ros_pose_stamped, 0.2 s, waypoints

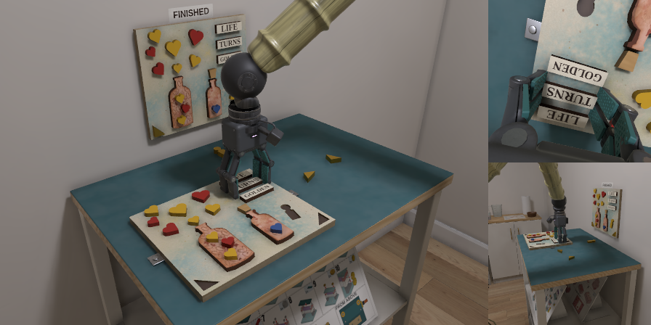R 686 57 28, 0 0 -100, 12 99 0, 75. Base. Camera 157 582 477, 63 -62 -47, -71 -70 -2
pose: {position: {x: 0.6856, y: 0.0570, z: 0.0277}, orientation: {x: -0.061, y: -0.998, z: -0.002, w: 0.001}}
gripper: {position: 0.0753}
base: {forward: 0.0000, left: 0.0000, turn_left: 0.000}

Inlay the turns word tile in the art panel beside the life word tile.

pose: {position: {x: 0.6858, y: 0.0572, z: 0.0271}, orientation: {x: -0.061, y: -0.998, z: -0.004, w: 0.003}}
gripper: {position: 0.0795}
